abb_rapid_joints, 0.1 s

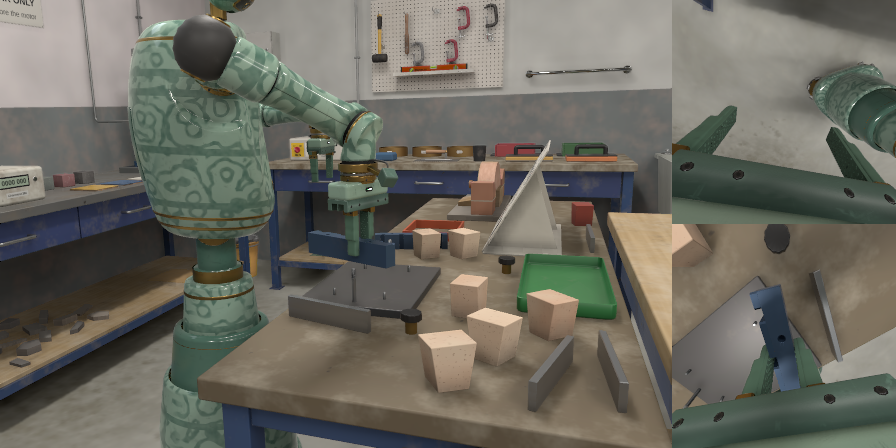R joints 81 99 -106 123 97 -76 -78, 269 -464 125, 0 0 -100, -80 -60 0, 25. L joints 13 71 -18 124 107 -114 44, 336 375 160, 0 -1 -100, -53 -85 0, 110. Torso joints 406. Base. Camera 53 -1455 368, 17 97 -19, 98 -18 -3
T_ROB_R: MoveAbsJ [81.4,98.8,-106.1,122.5,96.8,-76.3,-78.4], vmax, fine, tool0;
T_ROB_R: g_MoveTo 24.9;
T_ROB_L: MoveAbsJ [13.0,70.9,-18.1,124.2,107.3,-114.0,44.0], vmax, fine, tool0;
T_ROB_L: g_MoveTo 110.0;
Set_torso [405.7];
Set_base [0.0,0.0,0.0];

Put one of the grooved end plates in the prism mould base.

T_ROB_R: MoveAbsJ [80.6,93.8,-105.0,122.5,97.2,-77.4,-87.7], vmax, fine, tool0;
T_ROB_R: g_MoveTo 0.3;
T_ROB_L: MoveAbsJ [12.5,71.0,-17.9,124.1,107.1,-113.7,43.6], vmax, fine, tool0;
Set_base [0.1,0.1,0.0];
